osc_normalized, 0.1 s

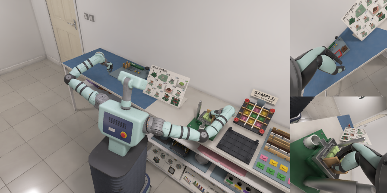R 521 -542 131, 31 -2 -95, 22 97 6, 18, tips 12 24 105, 19 54 105, 5 55 105. L 454 398 314, 0 0 -100, -100 9 0, 1, tips 13 -29 104, 13 -49 105, 6 -37 62. Base. Camera -795 -582 1240, 71 35 -61, 47 -88 3

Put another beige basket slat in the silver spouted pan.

[-0.005, 0.007, 0.056, 0.000, 0.000, 0.000, 0.56, 0.000, 0.000, 0.000, 0.000, 0.000, 0.000, 0.000, 0.000, 0.000, 0.000, 0.000, 0.000, 0.000, 0.000, 0.000, 0.98, 0.000, 0.000, 0.000, 0.000, 0.000, 0.000, 0.000, 0.000, 0.000, 0.000, 0.000, 0.000]
